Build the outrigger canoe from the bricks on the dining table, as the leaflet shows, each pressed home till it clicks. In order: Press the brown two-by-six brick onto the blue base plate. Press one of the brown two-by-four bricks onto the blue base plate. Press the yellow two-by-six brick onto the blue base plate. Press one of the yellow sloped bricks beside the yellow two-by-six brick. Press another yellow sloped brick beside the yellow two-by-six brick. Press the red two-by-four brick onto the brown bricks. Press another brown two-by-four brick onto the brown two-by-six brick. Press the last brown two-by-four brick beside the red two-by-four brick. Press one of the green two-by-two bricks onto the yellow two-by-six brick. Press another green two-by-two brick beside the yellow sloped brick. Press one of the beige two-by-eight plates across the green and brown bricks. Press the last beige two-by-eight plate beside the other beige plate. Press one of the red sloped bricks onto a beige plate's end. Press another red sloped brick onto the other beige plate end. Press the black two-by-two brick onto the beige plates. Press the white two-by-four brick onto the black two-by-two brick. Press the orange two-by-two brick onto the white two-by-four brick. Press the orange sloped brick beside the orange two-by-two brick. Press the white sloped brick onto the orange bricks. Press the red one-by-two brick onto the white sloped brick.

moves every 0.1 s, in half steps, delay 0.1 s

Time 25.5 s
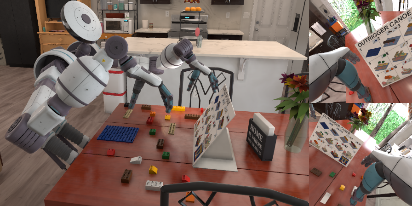C521 R497590482500600500599500487119t521486652i530630654m506630655e388609460 L568611600500600500401500512119t522514652i530370654m506370654e504603703

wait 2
R500502500 L500502500
Re496498501 Le498498502
hold
Re493494503 Le495490503
Re493494503 Le493490503
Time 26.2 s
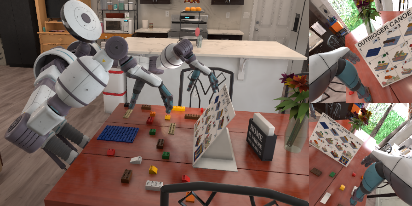C521 R497590482500600500599500487119t521486652i530630654m506630655e387609460 L569611600500600500401500512119t522514652i530370654m506370654e504602703

R500500500e491492504 Le493486505
Re491494504 L500504500e493490505
Re491492504 Le493486505
Re491492506 Le491484504
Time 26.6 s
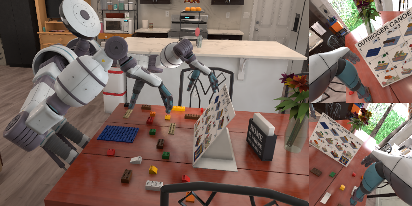C521 R497590482500600500599500487119t521486652i530630654m506630655e386607460 L568611600500600500401500512119t522514652i530370654m506370654e503600703

R500502500e491492506 Le491482504
Re488490508 Le489482504
Re488490508 Le489482506
Re488488508 Le489478506
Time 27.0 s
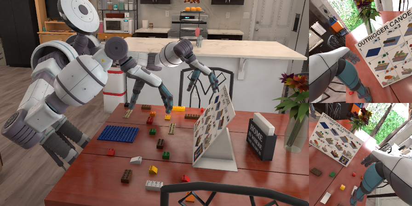C521 R497590482500600500599500488119t521486652i530630654m506630655e384606462 L569611600500600500401500512119t522514652i530370654m506370654e501597704

Re488490508 L498504500e489480506
Re488490510 Le489478504
R500502500e488488510 L500502500e487478504
Re488488512 Le487476504
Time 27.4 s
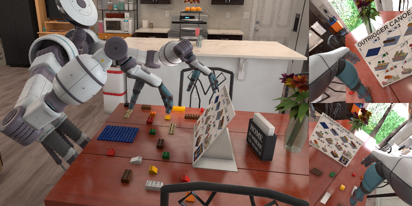C521 R497590482500600500599500487119t521486652i530630654m506630655e381603464 L568612600500600500401500512119t522514652i530370654m506370654e499592705

Re488486512 Le487476504
Re488486512 Le487474504
Re486484512 Le487474504
Re488484512 L500502500e485472503
